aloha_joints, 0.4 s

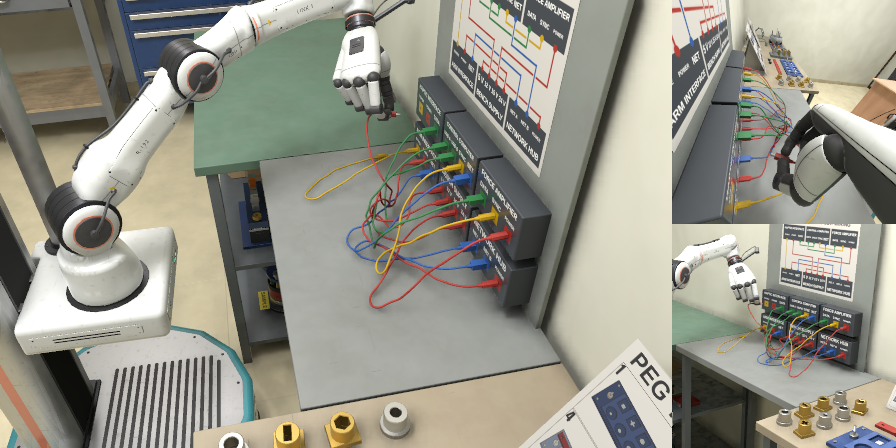R joints -28 44 40 -100 149 81, 703 147 178, 32 -16 -93, -46 -89 0, 0, tips 24 53 154, 26 78 156, 9 64 89, -15 61 79, -31 60 72. Torso joints 320. Base. Camera 428 -953 775, 11 78 -62, 99 -16 -3
[-0.483, 0.771, 0.702, -1.753, 2.604, 1.407, 0.00, 0.024, 0.053, 0.154, 0.026, 0.078, 0.156, 0.009, 0.064, 0.089, -0.015, 0.061, 0.079, -0.031, 0.060, 0.072, 0.320, 0.000, 0.000, 0.000]

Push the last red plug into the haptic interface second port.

[-0.475, 0.848, 0.577, -1.922, 2.792, 1.245, 0.00, 0.027, 0.074, 0.142, 0.030, 0.058, 0.143, 0.009, 0.064, 0.088, -0.015, 0.061, 0.079, -0.031, 0.059, 0.072, 0.320, 0.000, 0.000, 0.000]
